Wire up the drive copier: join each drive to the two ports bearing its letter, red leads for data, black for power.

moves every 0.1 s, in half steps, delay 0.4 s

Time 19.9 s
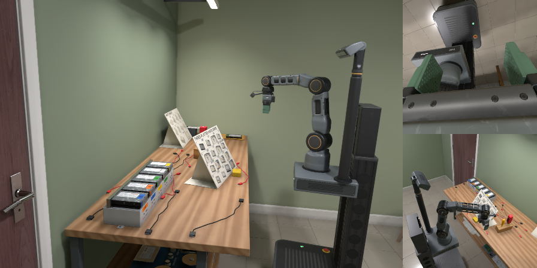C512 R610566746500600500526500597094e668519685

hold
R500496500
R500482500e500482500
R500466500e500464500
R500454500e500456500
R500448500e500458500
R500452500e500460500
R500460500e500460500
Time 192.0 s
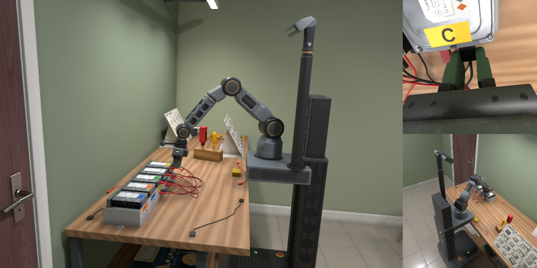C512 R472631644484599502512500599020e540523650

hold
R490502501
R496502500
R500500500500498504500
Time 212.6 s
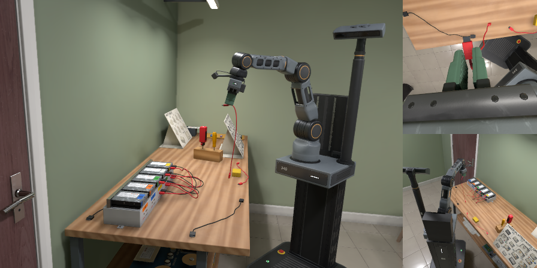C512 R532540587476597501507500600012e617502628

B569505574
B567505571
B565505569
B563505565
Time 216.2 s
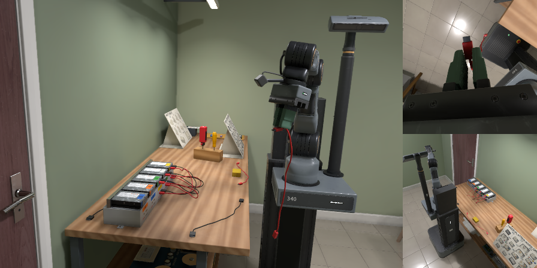C512 R558540456479597487447500585012e602502539

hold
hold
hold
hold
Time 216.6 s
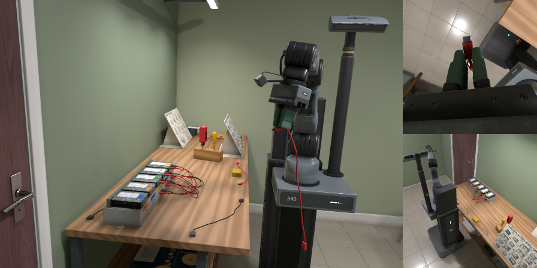C512 R558540456479597487447500585012e602502539

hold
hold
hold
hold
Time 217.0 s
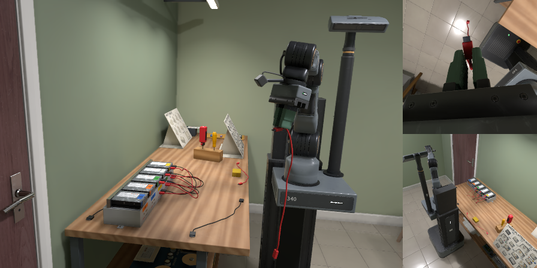C512 R558540456479597487447500585012e602502539

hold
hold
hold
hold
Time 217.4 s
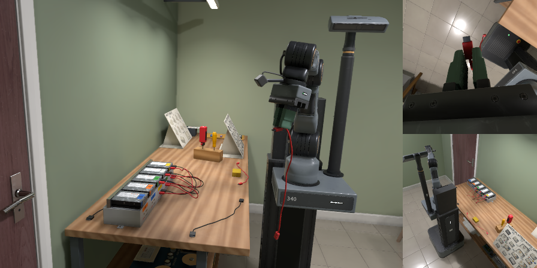C512 R558540456479597487447500585012e602502539

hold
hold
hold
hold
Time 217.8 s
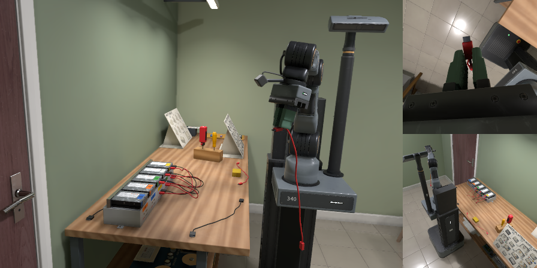C512 R558540456479597487447500585012e602502539

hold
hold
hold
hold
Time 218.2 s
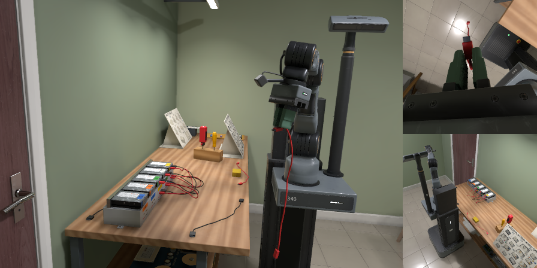C512 R558540456479597487447500585012e602502539

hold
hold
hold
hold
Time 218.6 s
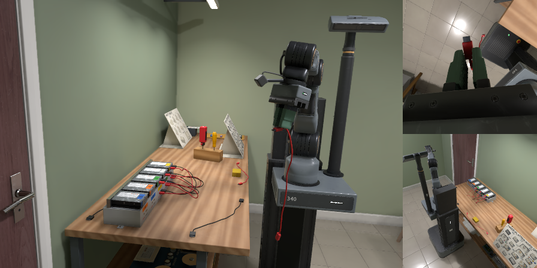C512 R558540456479597487447500585012e602502539

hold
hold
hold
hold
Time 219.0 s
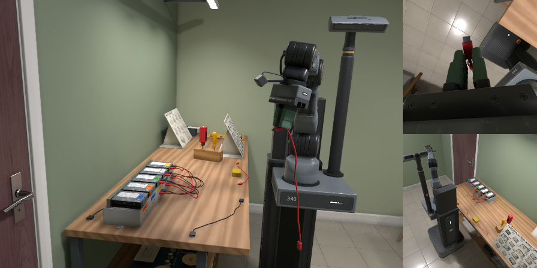C512 R558540456479597487447500585012e602502539

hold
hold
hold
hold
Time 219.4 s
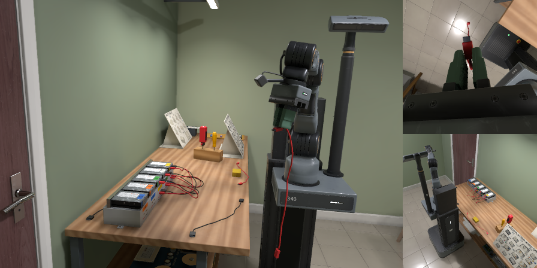C512 R558540456479597487447500585012e602502539

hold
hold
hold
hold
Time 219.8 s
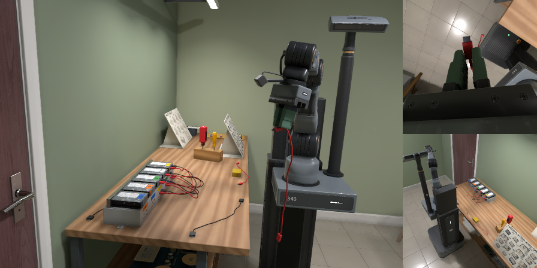C512 R558540456479597487447500585012e602502539

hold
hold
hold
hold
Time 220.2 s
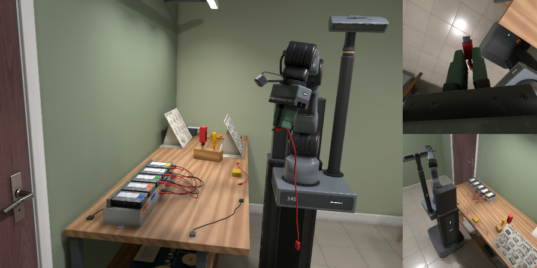C512 R558540456479597487447500585012e602502539

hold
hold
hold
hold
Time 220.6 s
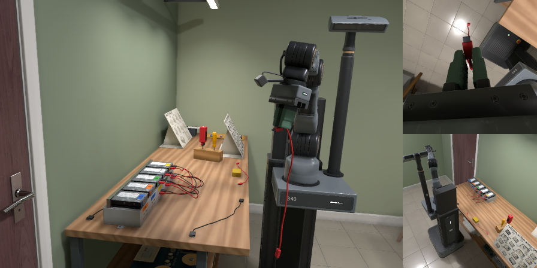C512 R558540456479597487447500585012e602502539

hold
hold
R495500511
R487500525
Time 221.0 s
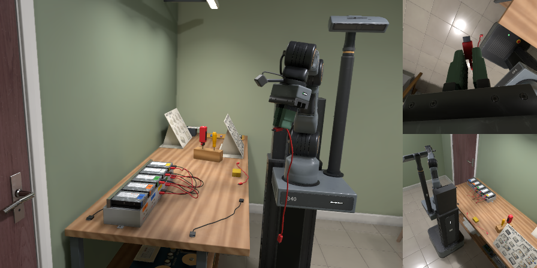C512 R558540456479597487447500585012e602502539

R476498548500502500500
R466500567500504500500
R458500586500506500500
R453500597500508502500
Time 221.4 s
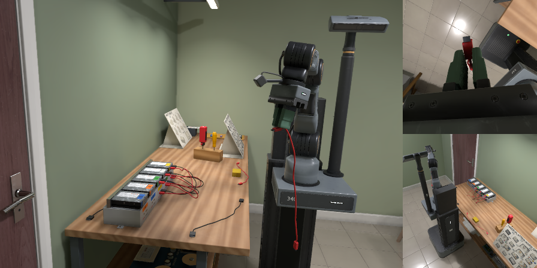C512 R557540458479597487447500585012e603501541

R450500603500510502500
R452500605500512502500
R452500603500512502500
R452500603500512502500
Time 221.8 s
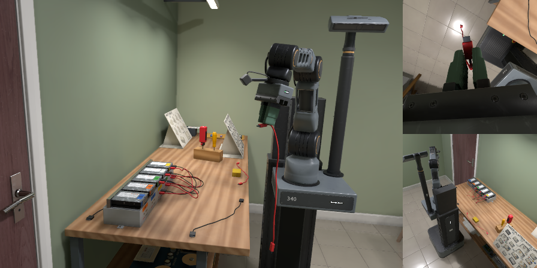C512 R548540476478597487451501587012e605498552

R452502603500514502500
R454502605500514502500
R456502606502514502500
R456504606502516502500
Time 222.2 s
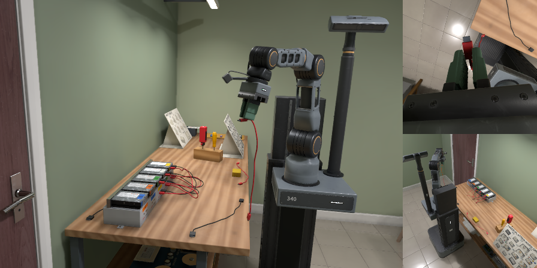C512 R537540499476596488459501591012e611497562

R458506608500516502500
R460506608500516504500
R464506609500516504500
R464508609502516502500
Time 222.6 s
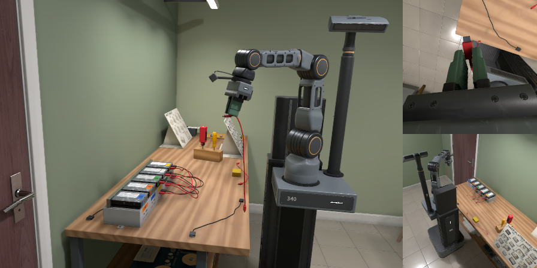C512 R527541522474596490469501595012e615496566

R463510611502516502500
R465512611500516502500
R468516609500516502500
R468520609502516502500
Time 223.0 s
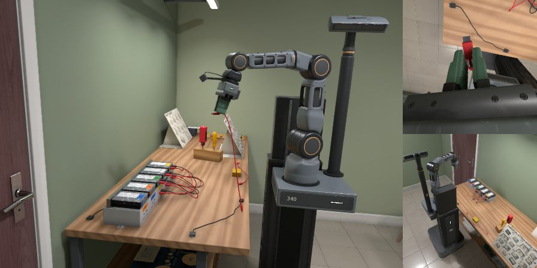C512 R519543546471595493480501598012e616496566

R468524607502516504500
R470530607502514504500
R472540604502514502500
R471552595500514502500
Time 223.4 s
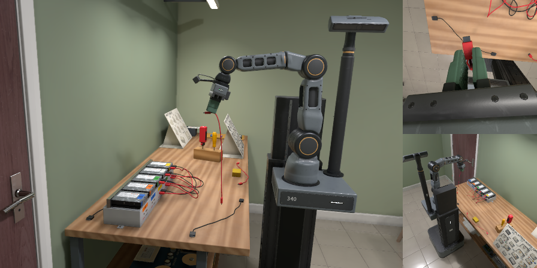C512 R512546570469595496492502600012e611496565

R468574573500512502500
R467592547502510502500
R467602510502510502500
R468606480500510502500
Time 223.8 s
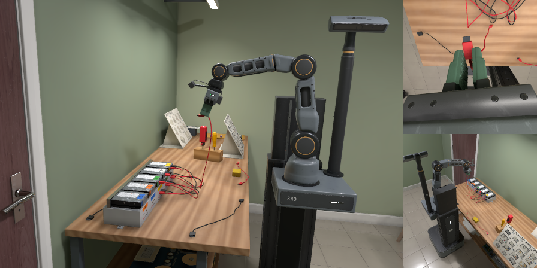C512 R505555592467594499503502600012e603497568

R468604460
R466600448500504500500
R465592440
R463586433
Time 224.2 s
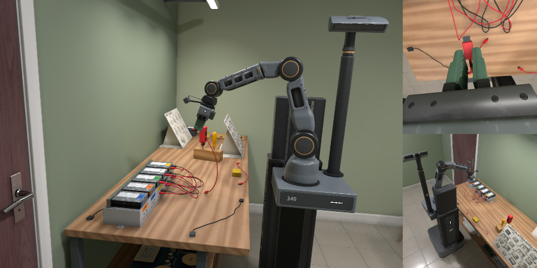C512 R498576596466594502510502599012e592500572

R464584427
R462582425
R462580423
R462578423
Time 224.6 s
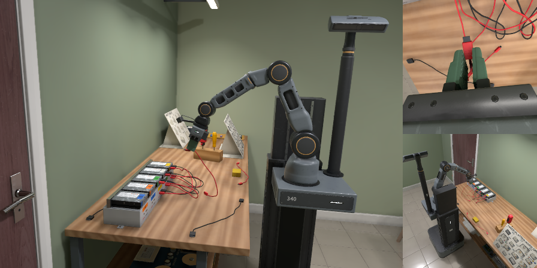C512 R491596584466594503512501599012e579505570

R464578423
R464580425
R463588439
R459592455
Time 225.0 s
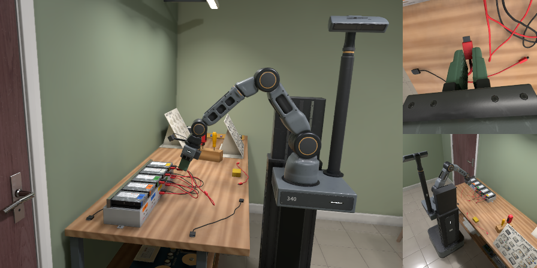C512 R483614567466594503512502599012e565513565

R458586479
R460572495
R465542504
R471516505
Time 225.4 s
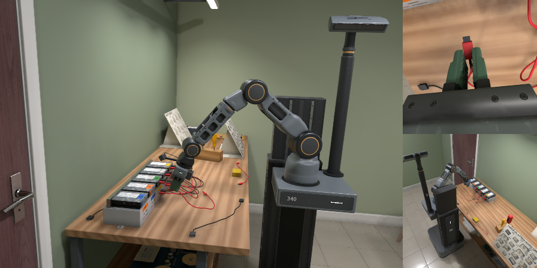C512 R475633554466594503512502599012e552527558

R482502502
R492500501
R498500500
hold
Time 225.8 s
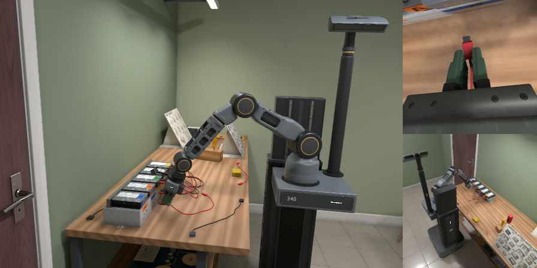C512 R467643554466594502512502599012e545537558

hold
R496500504502498500500
R489500507
R483500508
R481498506
R484500502
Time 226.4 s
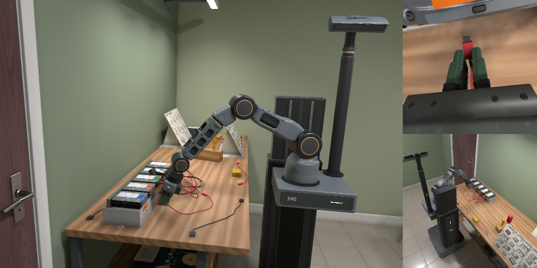C512 R466643554466594503512502599012e545538558

R488500501
R490500503
R488498503
R484498502
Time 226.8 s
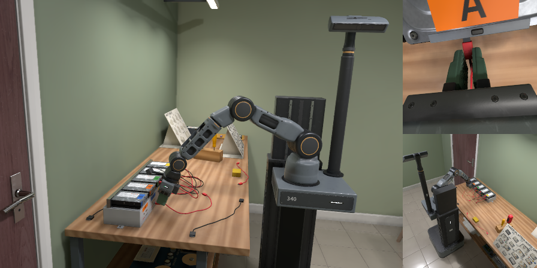C512 R463643556466594503511501599012e543541559

R477500503
hold
hold
R490498499
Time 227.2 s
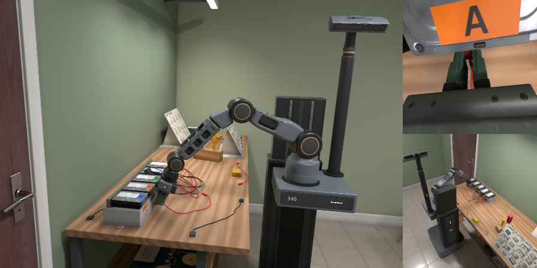C512 R462643556467594503511501599012e543542559

R500498500
R508500499
R514498498
R512498497
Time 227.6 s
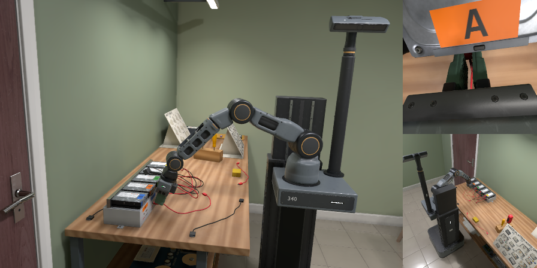C512 R462643556468595503511501599012e543542559

hold
hold
hold
R496500500500504496500
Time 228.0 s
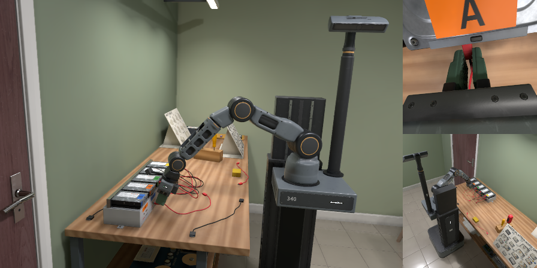C512 R463643556465594503511501599012e544540559

R490500501499506492500
R488498501499504492500
R490498501
R488500501
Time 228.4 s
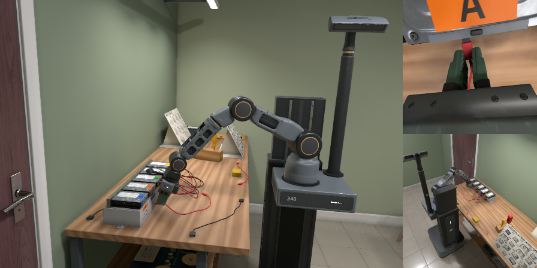C512 R463643556466594503512501599012e543540559

R486500502
hold
hold
hold
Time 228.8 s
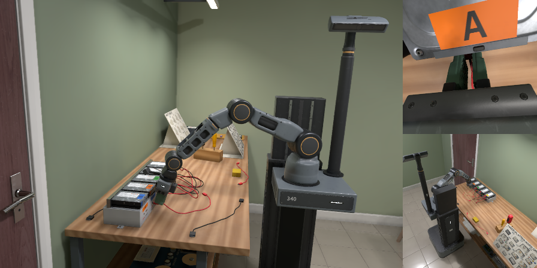C512 R462643556471595504514501599012e542543559

R486500500
R482500500
R482500500
hold
hold
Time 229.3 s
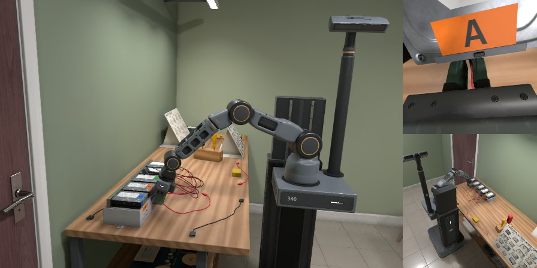C512 R461643556471596504514500599012e542544559

R492500499
R498500500
R500500498
R504500498
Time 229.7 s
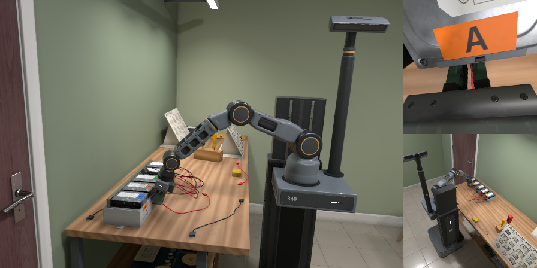C512 R460643556472596504514500599012e541545559

hold
hold
R504498498500502500510
R504498498500502500505
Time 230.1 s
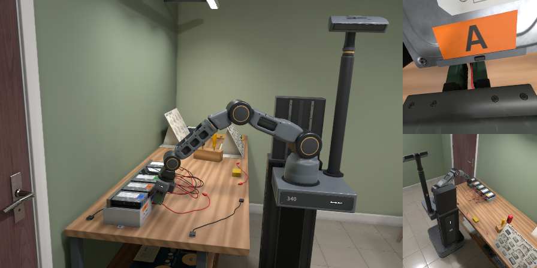C512 R460643556470595504514501599012e542543559

hold
hold
hold
R502490500
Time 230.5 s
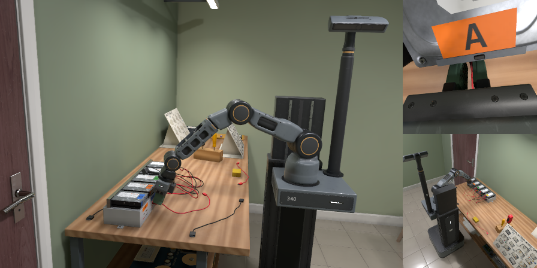C512 R460643556469595504515501599012e542543559

R506478501500498500521
R512458497500492500500
R521444494500484498500
R536438484500468496500
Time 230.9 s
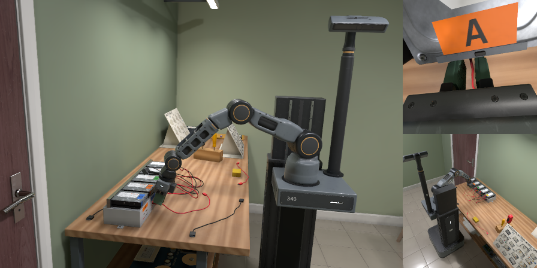C512 R461642556470595504515501599017e542542559

R548442469500452496500
R554464452501440494500
R555490440501436494500
R552506435503434494500
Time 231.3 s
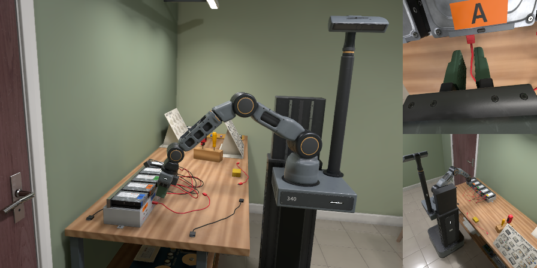C512 R466631554470596500501500600025e548532559

R550510435503432494500
R550514435503432494500
R547516437502432496500
R547516439504432496500
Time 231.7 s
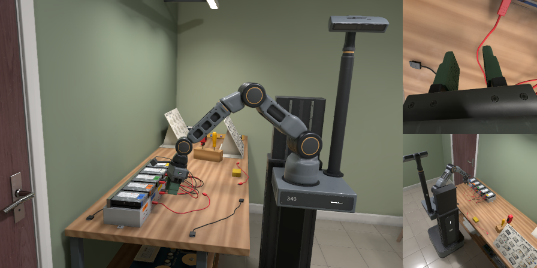C512 R477627542477597489456500590038e554525556

R549516437504432496500
R552522433504436498500
R550528435504442498500
R538538450502454498500
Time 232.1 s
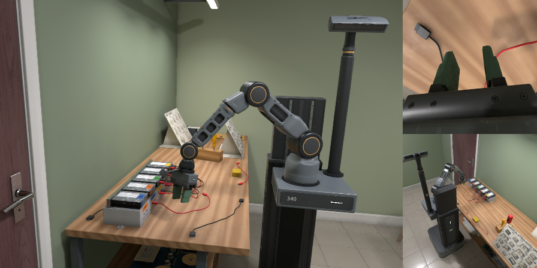C512 R488630528488598482417500556038e555524551

R526546469502466498500
R512538485
R505526494500496500500
R500514500
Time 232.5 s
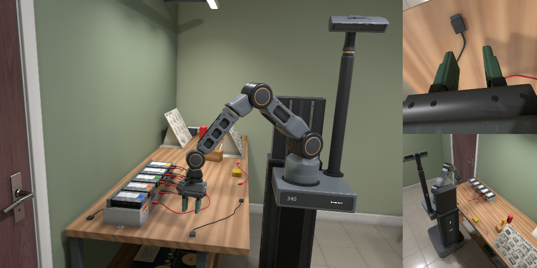C512 R498636515497598482401500515038e556527544

hold
hold
hold
hold
